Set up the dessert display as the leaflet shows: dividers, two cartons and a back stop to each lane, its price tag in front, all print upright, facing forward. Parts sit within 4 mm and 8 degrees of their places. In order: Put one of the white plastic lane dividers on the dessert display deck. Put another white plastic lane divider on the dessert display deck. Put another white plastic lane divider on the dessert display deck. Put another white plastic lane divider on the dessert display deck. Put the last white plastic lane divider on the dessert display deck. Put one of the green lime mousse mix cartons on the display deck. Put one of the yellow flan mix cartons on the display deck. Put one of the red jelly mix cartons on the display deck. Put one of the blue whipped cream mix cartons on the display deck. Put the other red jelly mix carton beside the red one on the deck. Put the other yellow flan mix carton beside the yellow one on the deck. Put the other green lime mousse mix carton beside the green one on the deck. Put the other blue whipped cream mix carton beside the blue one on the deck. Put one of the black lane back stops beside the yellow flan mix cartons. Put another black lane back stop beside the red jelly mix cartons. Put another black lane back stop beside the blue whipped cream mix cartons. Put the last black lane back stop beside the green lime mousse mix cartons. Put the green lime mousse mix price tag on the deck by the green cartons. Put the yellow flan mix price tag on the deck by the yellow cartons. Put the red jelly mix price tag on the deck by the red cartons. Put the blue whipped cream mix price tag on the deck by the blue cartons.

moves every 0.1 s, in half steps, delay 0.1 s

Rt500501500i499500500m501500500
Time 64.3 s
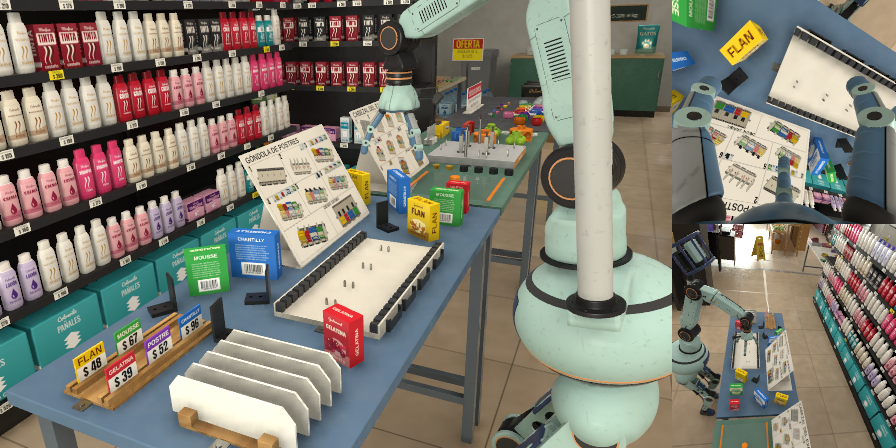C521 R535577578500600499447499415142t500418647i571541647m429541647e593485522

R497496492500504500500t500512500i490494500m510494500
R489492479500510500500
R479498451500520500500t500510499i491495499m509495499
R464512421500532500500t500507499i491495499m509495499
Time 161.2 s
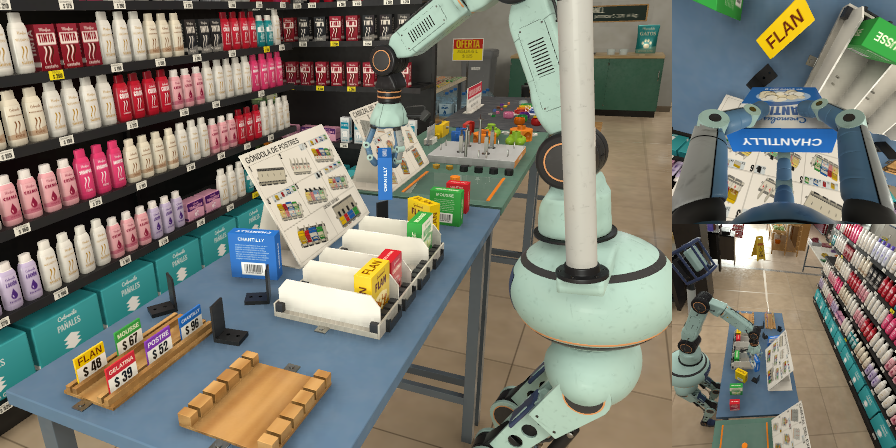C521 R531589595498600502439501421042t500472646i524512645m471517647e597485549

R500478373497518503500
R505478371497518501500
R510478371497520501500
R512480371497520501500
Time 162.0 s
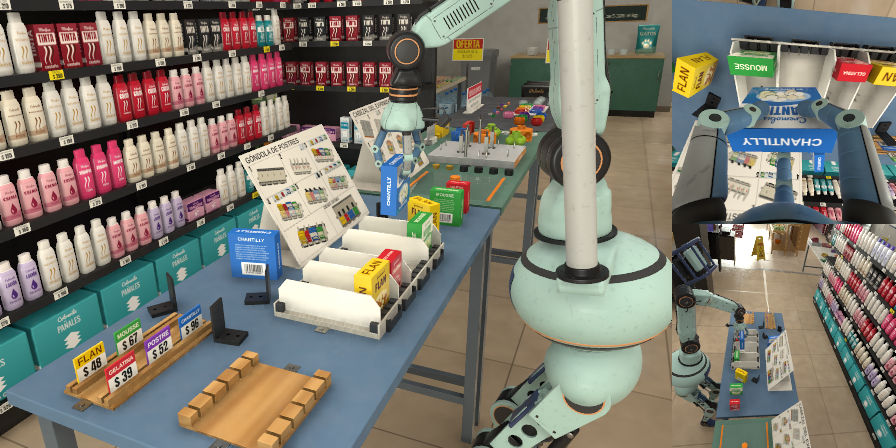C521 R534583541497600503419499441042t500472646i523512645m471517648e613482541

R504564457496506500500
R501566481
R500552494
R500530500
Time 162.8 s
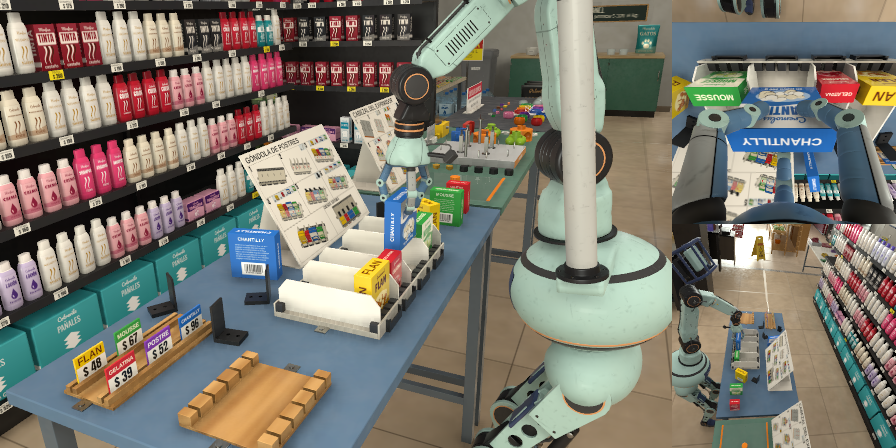C521 R535598533497600501417498445042t500473646i524511645m472517647e605483541

R508524501502502494500
R504540500501502496500i493501498m512491495
R503552499
R503554499
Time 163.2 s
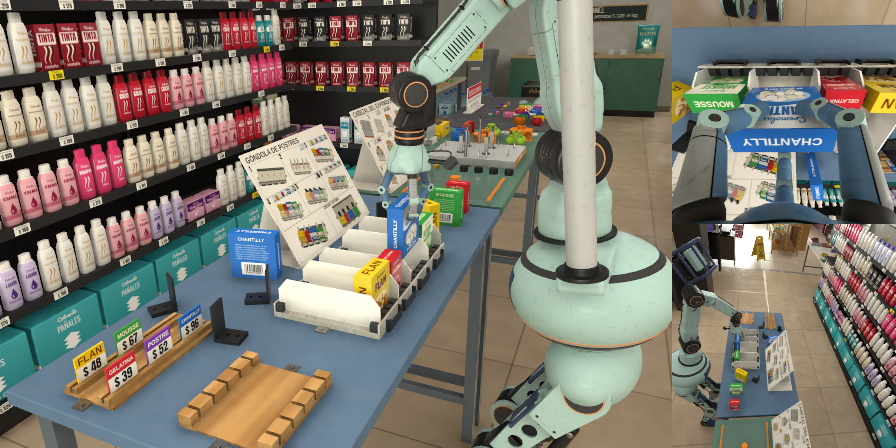C521 R536605533500600502416501445041t500473646i523511645m472517647e598484540

R503550499
R503542499
R503534499
R503518499i493502499
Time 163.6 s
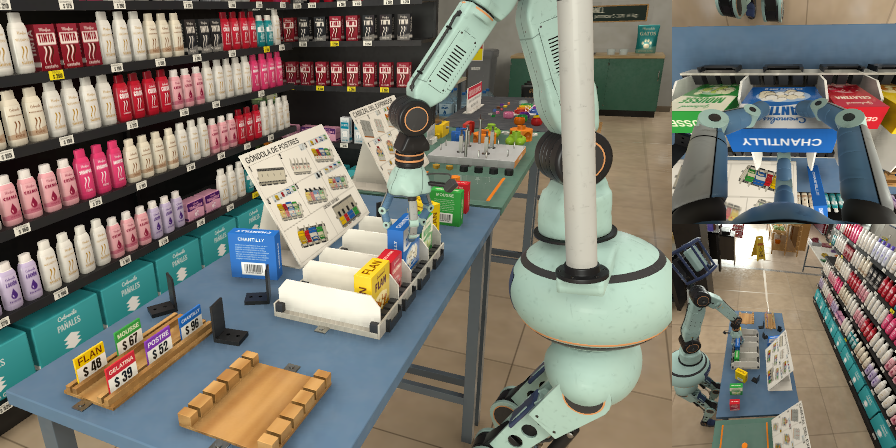C521 R536615533500600503416501446041t500473646i523511645m471516647e590486539

hold
hold
hold
R499504502498498499500
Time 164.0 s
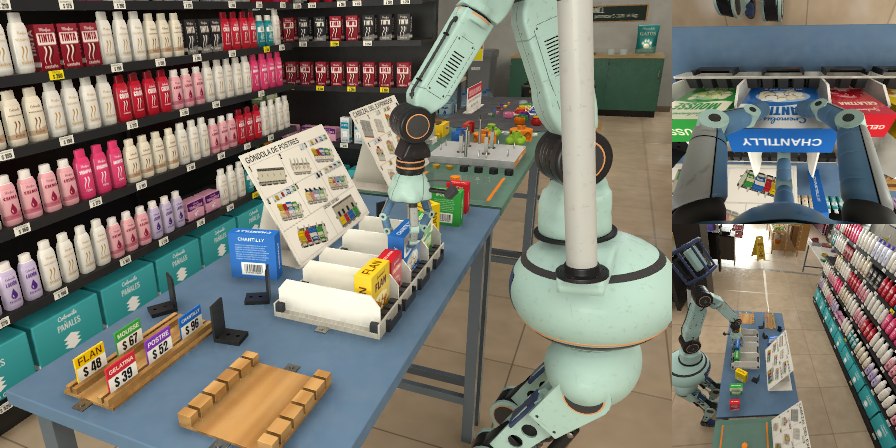C521 R536617533500600503416501446041t500473646i523511645m471516647e590486539

R501510503t500503499i495501499m510493497
R501508503498498499500t500501500i498500500m503497499
Rt500499500i501501500m499501500
Rt500497500i503502500m497502500
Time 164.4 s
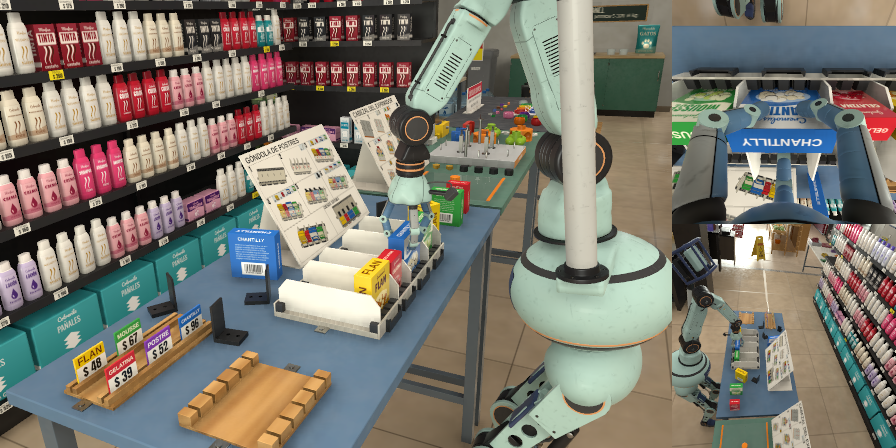C521 R536618533500600501417501444042t500472646i523511645m470517647e589487540

Rt500495500i505503500m496502500
Rt500492501i508506501
Rt500492501i506505501m500500499
hold
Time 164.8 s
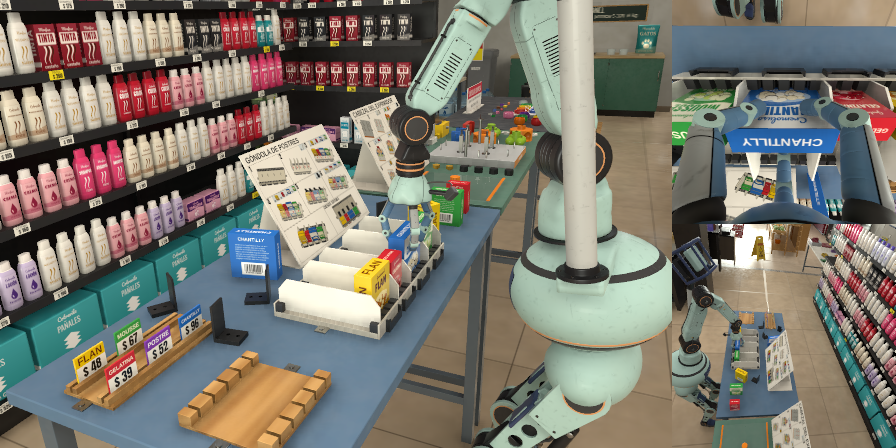C521 R536618533500600501417501444055t500466646i529515646m467519647e589487540

R500496500t500499500
R500478500
R500456500t500497500i504503500m497502500
R500438504500506500500
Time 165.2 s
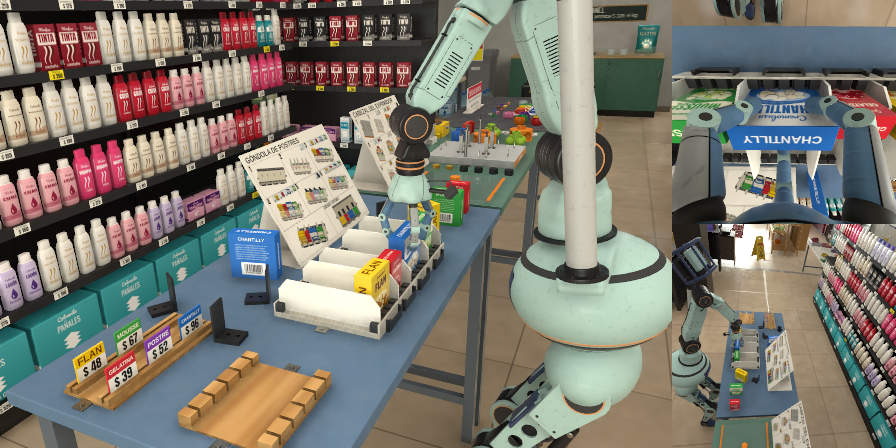C521 R536615533500600501417501444057t500463647i531518646m468518647e593485540

R504438512500514500500
R514460531500536500500
R523484552500558500500
R525498561500568500500
